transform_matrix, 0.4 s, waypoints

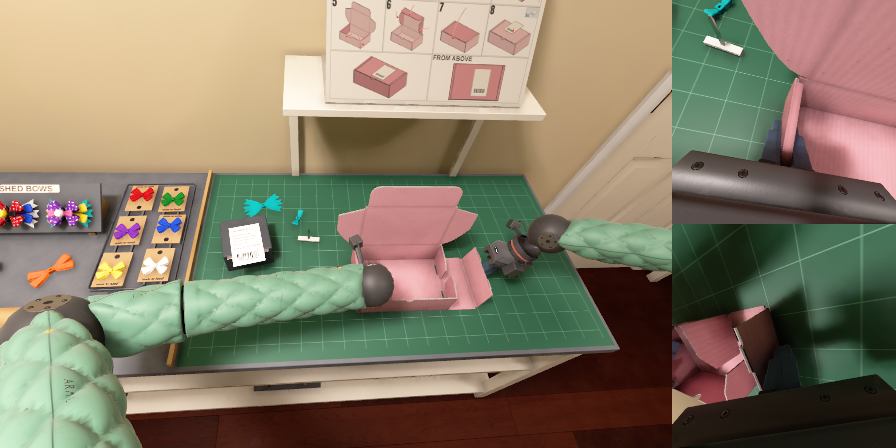R 653 -230 24, 0 43 -90, 0 -90 -43, 0. L 664 98 25, 58 1 -82, 1 -100 -1, 9. Base. Camera 249 224 796, 59 -9 -80, -5 -100 7
right matrix: 1.000 0.002 -0.003 0.653 0.003 -0.901 0.434 -0.230 -0.002 -0.434 -0.901 0.024; gripper: 0.000
left matrix: 0.816 0.012 0.578 0.664 0.007 -1.000 0.012 0.098 0.579 -0.006 -0.816 0.025; gripper: 0.009
base: 0.000 0.000 0.000

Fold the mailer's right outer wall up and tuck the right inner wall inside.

right matrix: 1.000 0.009 -0.002 0.653 0.010 -0.995 0.104 -0.223 -0.001 -0.104 -0.995 0.011; gripper: 0.005
left matrix: 0.809 0.013 0.588 0.665 0.008 -1.000 0.012 0.097 0.588 -0.005 -0.809 0.023; gripper: 0.000
